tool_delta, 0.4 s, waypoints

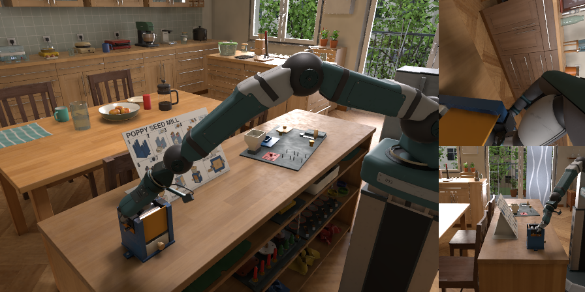R -242 538 694, -33 83 46, -74 8 -67, 11, tips 14 27 125, 15 62 126, 7 45 63. Base. Camera 1474, 0 42 91, 100 -1 0

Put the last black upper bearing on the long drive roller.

R501500502500500500509t501494500i500508500m500498507 B500500500
